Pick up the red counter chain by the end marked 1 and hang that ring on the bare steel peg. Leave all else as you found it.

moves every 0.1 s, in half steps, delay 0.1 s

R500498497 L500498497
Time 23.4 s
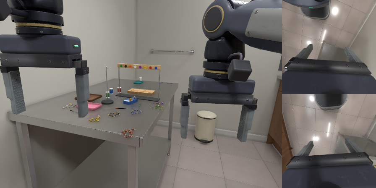C514 R541539334500600500400500508110e574496264 L462522322500600500400500508110e466491249

R500494497 L500494497
R500484497e500484500 L500484497e500484500
R499468498e500466500 L500470497e500466500
R500454497e498456501 L500454497e501456502
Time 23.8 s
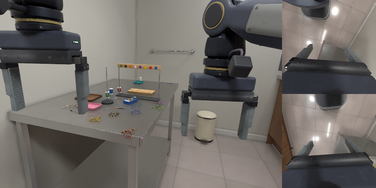C514 R541535334500600500400500508110e574492264 L462518322500600500400500508110e466488249

R502446499e498460504 L500446497e505458507
R502448499e498460504 L502448499e503460505
R499456498e498458501 L502454499e501458502
R500458497e500458500 L500458497e500458500
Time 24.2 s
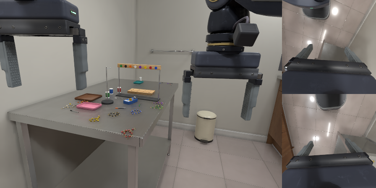C514 R541526334500600500400500508110e574486265 L463509322500600500400500508110e467481249

R500458497e500458500 L499458498e500458500
R502460499e500460500 L500460497e500460500
R499460498e500460500 L500460497e500460500
R499460498e500460500 L500460497e500460500
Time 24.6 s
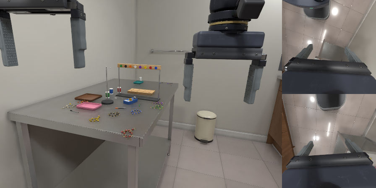C514 R541516334500600500400500508110e574475265 L462499322500600500400500508110e466470249

R500466497e502458499 L500466497e499458498
R502478499e503468498 L502480499e497468495
Le499486498
R500498497
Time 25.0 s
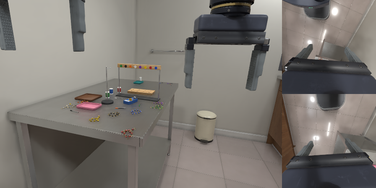C514 R541511334500600500400500508110e574468265 L463495322500600500400500508110e466463249

hold
hold
hold
B502499500
B506497500
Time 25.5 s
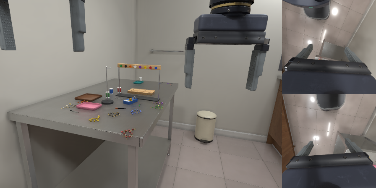C514 R541511334500600500400500508110e574468265 L463494322500600500400500508110e466463249

B513494500
L502498499 B520490500
B526486500
B533483500
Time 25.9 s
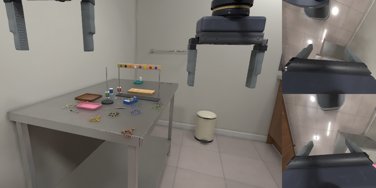C514 R545511340500600500400500508110e577468269 L466494328500600500400500508110e469463254

B538481500
B544478500
B550475500
B554473500
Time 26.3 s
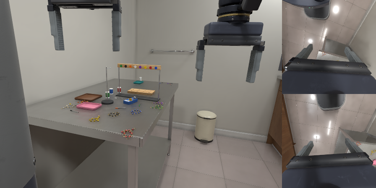C514 R556511359500600500400500508110e589468290 L478494347500600500400500508110e481463274

B557471501
B560470501
B562469500
B564468500
